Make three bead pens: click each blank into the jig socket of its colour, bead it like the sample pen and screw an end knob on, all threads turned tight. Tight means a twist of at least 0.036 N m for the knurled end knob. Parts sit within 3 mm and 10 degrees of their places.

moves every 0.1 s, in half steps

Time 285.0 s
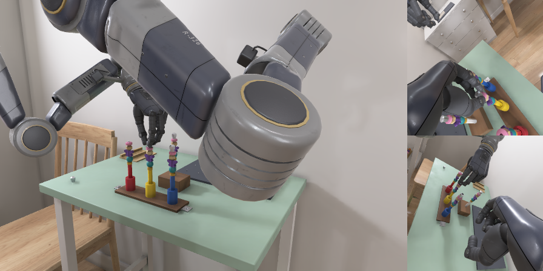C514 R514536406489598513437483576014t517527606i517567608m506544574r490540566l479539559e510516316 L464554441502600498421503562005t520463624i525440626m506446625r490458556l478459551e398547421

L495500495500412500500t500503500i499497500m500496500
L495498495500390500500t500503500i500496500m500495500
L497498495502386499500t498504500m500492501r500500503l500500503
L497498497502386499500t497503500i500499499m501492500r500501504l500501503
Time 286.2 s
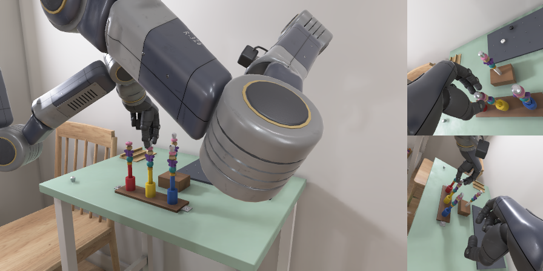C514 R514536406489598514437483576014t517527606i517567608m506544574r490540566l479539559e510516316 L464554440500600503485503401018t516469624i524436625m507436625r490459565l479461559e396549405

hold
Lr500501501
hold
Lt499495500i500504500m500504500
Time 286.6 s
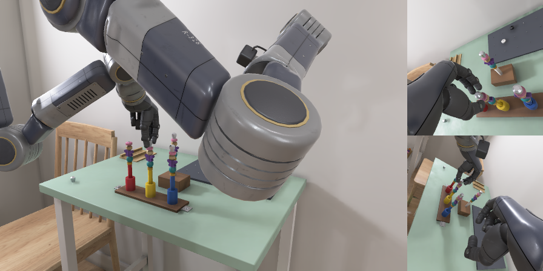C514 R514536406489598514437483576014t517527606i517567608m506544574r490540566l479539559e510516316 L464554440500600503485503401018t516469624i524436625m507436625r490460566l479461559e396549405

hold
Lt500495500i500504500m500505500
Lt500495500i500504500m500505500
Lt500501500i500504500m500505500
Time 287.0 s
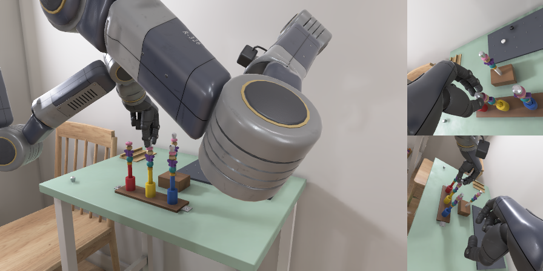C514 R514536406489598514437483576014t517527606i517567608m506544574r490540566l479539559e510516316 L464554440500600503485503401009t515465625i524440625m507442625r490460566l479461559e396549405

L498500499500498500500t500497499i500501500m500501500
Lt501490497i499502499m499502498r500500498l500500499
L498500499t502485495i499504498m499504497r500500497l500500497
L498500501500526500500t502485495i499506498m499506497l501500497
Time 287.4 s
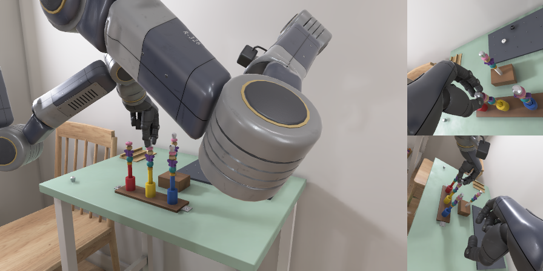C514 R514536406489598514437483576014t517527606i517567608m506544574r490540566l479539559e510516316 L464554440500600503486503401007t515463624i524441625m506442625r490460564l478460558e396548405

L496500501500574500500i499508497m500507497r500500497
L496500501499606498500r500500497l501499498
L496500501499614498500t500487495m500505498l500500498
L496500501499616498500t497487496m500503499r500500497l500500498
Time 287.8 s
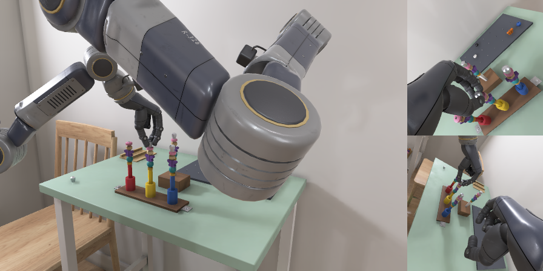C514 R513536406489598514437483576014t517527606i517567608m506544574r490540566l479539559e510516316 L463554441502600502427502432004t519462624i525441625m506446624r491460561l479460555e384552409

L498500501500616500500
L500498500501592498500t493489496i497509497m501500500r500499497l500499498
L499496498501546496500
L499496498499512498500t490490495i498511496m501497501r499499498l500499498
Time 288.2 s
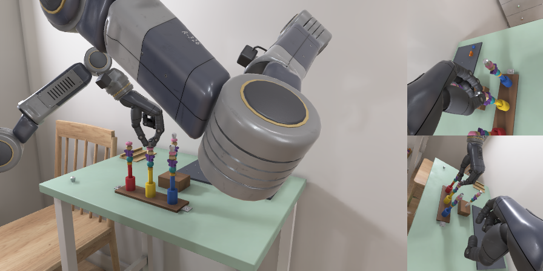C514 R514536406489598513437483576014t517527606i517567608m506544574r490540566l479539559e510516316 L463554441504600501401504488001t522460624i524439626m506449623r491459557l479459553e383552412

Lt488490495r499499499
hold
L499498498500526500500e521496501
L499498498501570502500t490489496i497510497m500497501r500498499l500499499
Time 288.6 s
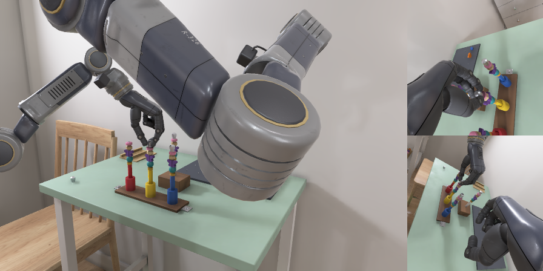C514 R514536406489598514437483576014t517527606i517567608m506544574r490540566l479539559e510516316 L463554441504600501400504495002t514461623i525440625m506448623r490459557l478459552e385552412

L501498498500576500500
L499498498499542498500t502491497i497511496
L497498495500512500500t505491497m501500500
hold
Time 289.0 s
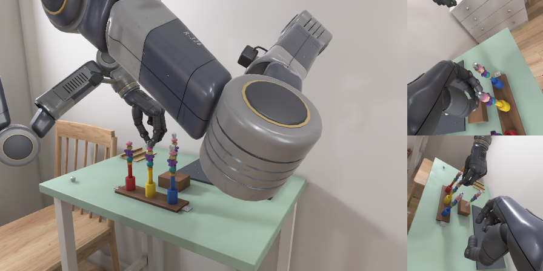C514 R514536407489598513437483576014t517527606i517567608m506544574r490540566l479539559e510516316 L464554441504600499405504530001t508460622i523441625m506445624r490457556l478458551e391550415

Lt507491498m500502500
hold
L497498497498492501500t508487496i498512496m499503499
L495498495498478501500t508486495
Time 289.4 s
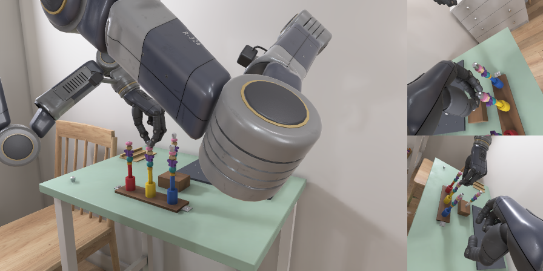C514 R514536406489598513437483576014t517527606i517567608m506544574r490540566l479539559e510516316 L464554441504600499404504528001t509460623i524441625m506446624r490457556l478458551e391550415

L495498495500474500500t509485495i498513495m500503498
L497496495t509486496m500505497
L497494495t510487496
L497492495
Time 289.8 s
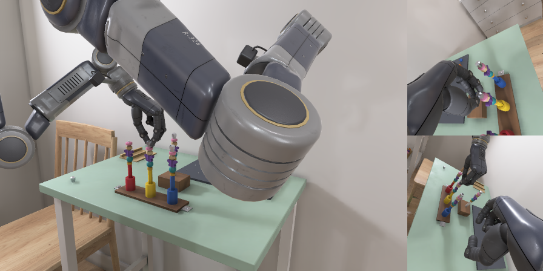C514 R514536406489598513437483576014t517527606i517567608m506544574r490540566l479539559e510516316 L464554441504600500401504517000t509459623i524441625m506447623r490457556l478458551e389551413

L497492495
L497492495t511486495i497514495
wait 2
Lt506493498i498507497m500502499
Lt499500500i499500500m500499500
Lt500501500i500498500m500498500
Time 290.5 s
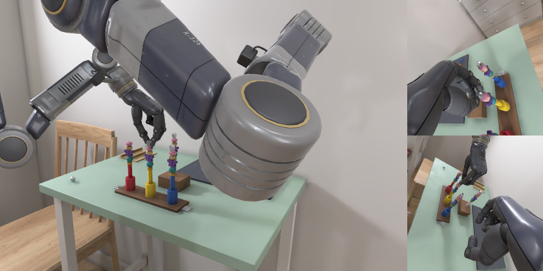C514 R514536406489598513437483576014t517527606i517567608m506544574r490540566l479539559e510516316 L464554441504600500401504517001t508460623i525441626m506447624r490457556l478458551e389551414

Lt501503500i500497500m500497500
Lt501504500i500497500m500496500
Lt503509500i500493499m500492500r500501502l500501501
Lt505510501i499497500m500490501r500503503l501503503
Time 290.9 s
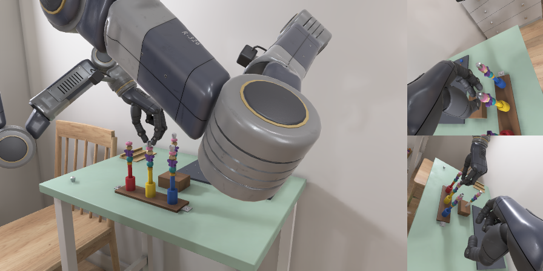C514 R514536406489598514437483576014t517527606i517567608m506544574r490540566l479539559e510516316 L463553441504600500401504517011t509465623i525436626m506441624r490457556l478458551e389551414

Lt505507501m500491502r500501505l500501504
Lm500497501r500501503l500501503
Lr500499505l501501505
L498492501t501500500r500501505
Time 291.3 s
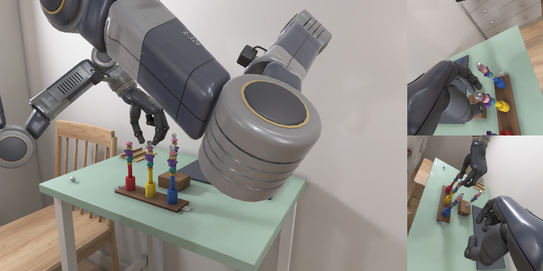C514 R514536406489598514437483576014t517527606i517567608m506544574r490540566l479539559e510516316 L463553441504600500401504517023t514472624i524435626m506434625r490459561l478461556e389551414

L498480501l501500504
L498472499r500500502
L498472499r500500501l500500501
L496480499
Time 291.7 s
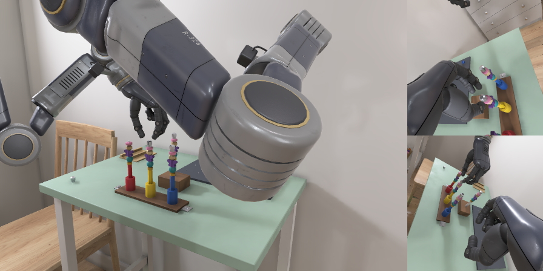C514 R514536406489598514437483576014t517527606i517567608m506544574r490540566l479539559e510516316 L464548441504600500401504517023t515472624i524435626m506434625r490459566l479461560e393550415

L496490501
hold
hold
L498500499
Lt500501500i500498500m500501500
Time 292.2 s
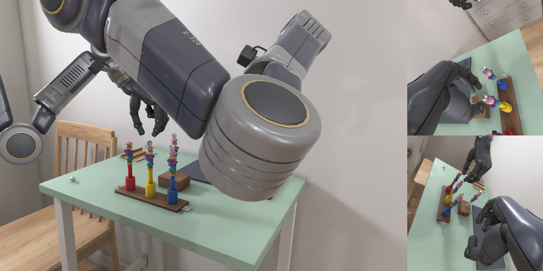C514 R514536406489598514437483576014t517527606i517567608m506544574r490540566l479539559e510516316 L464547441504600500401504517023t515472624i524435626m506434625r490460566l479461560e393550415

Lt500509502i499488502m499507496
Lt500523502i497474502m499518478
Lt500533500i494468499m500520462
Lt501530497i495474496m500512462
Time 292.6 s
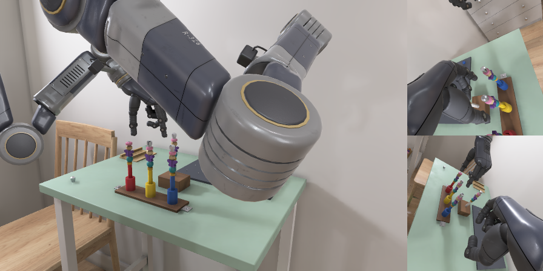C514 R514536406489598514437483576014t517527606i517567608m506544574r490540566l479539559e510516316 L464547441504600500401504517056t515500626i519404627m505455593r490460566l479461560e393550415

Li496486496m501502477
Li496494498m501501490
Li498498499m500500494
hold
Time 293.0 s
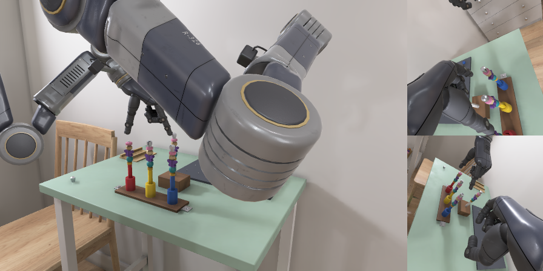C514 R514536406489598514437483576014t517527606i517567608m506544574r490540566l479539559e510516316 L464547441504600500401504517071t515512623i515395624m506456575r490460566l479461560e393550415

L483494505500490500500t500492501i500508501m500500498
L456488514500474500500t500489501i500517501
L430490523500458500500t499486501i499516501
L415500529500448500500t500488500i500513500
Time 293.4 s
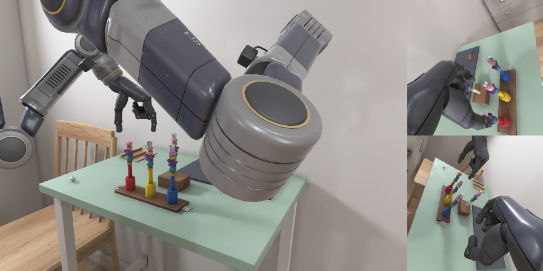C514 R514536406489598514437483576014t517527606i517567608m506544574r490540566l479539559e510516316 L453546445504600500400504494049t515499625i515412625m506456574r490460566l479461560e388551414

L411512530500442500500t500488500i500513500
L415526529500440500500t500488500i500512500
L420540527500440500500t500488500i500512500
L422554527501440502500t500490500i500512500
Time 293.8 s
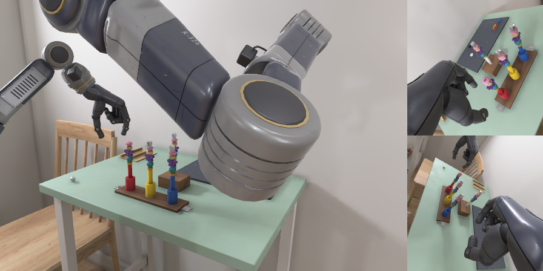C514 R514536406489598514437483576014t517527606i517567608m506544574r490540566l479539559e510516316 L435552451503600501413504450027t515484625i515427625m506457574r490460566l479461560e367554407

L422562527501442502500t500491500i500505500
L422568527500442500500t500491500i500505500
L422570527502440499500t500499499i500504499e389462472
L422570527502440499500t500494498i501511498m500500498r500500498l500500498
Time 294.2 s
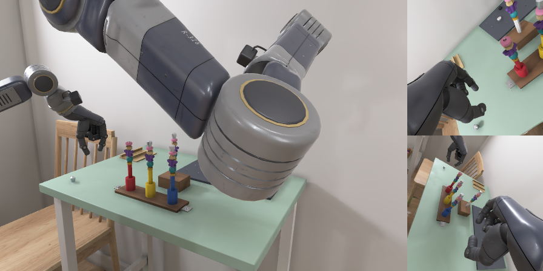C514 R514536406489598514437483576014t517527606i517567608m506544574r490540566l479539559e510516316 L418567458502600503443503418016t515476624i516435625m506457574r490460566l479461560e341548400

L422570527500440500500t500499500i499500500m500499500r500500501l501500500
L422570527500438500500t500493499i500504499m500500499r500500499l500500499
L428566523500444500500t500500501i499496501m500500501r500500501l500500501
L437556521500452500500t500498500i500502500
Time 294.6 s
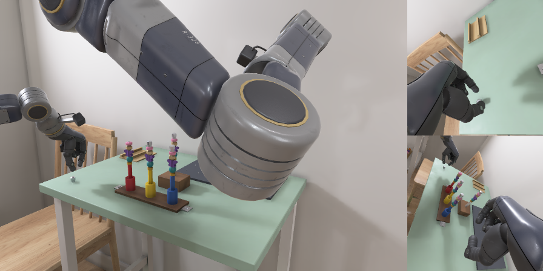C514 R514536406489598514437483576014t517527606i517567608m506544574r490540566l479539559e510516316 L403582463500600503483503402010t515472624i515437625m506456574r490460565l479461559e332542393

L456538514502466499500t500493498i501507498m500500498r500500498l500499498
L479516506t500500501i500498500m500500501r500500501l501500500
Lm500500501r500500501l500500501
hold
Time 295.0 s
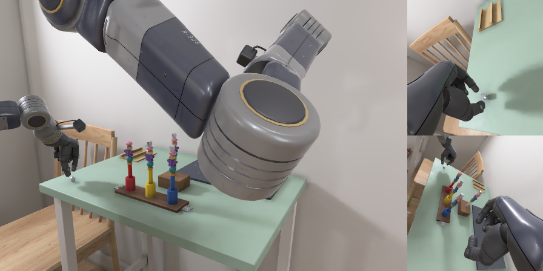C514 R514536406489598514437483576014t517527606i517567608m506544574r490540566l479539559e510516316 L399586465500600504493504400010t515472625i516436625m506456574r490460566l479461559e332542391

L499500498500500500500
hold
hold
hold
L499512504
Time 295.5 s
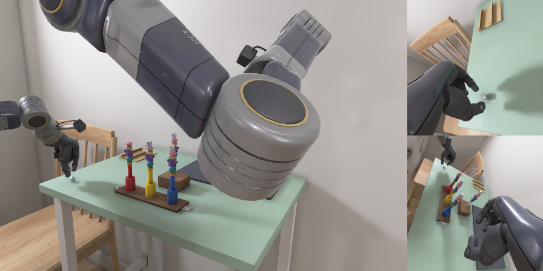C514 R514536406489598513437483576014t517527606i517567608m506544574r490540566l479539559e510516316 L399586465500600504494504400012t515472625i515435625m506456574r490460566l478461560e332542391

L498524509
L498528507
L499524502
L498514499
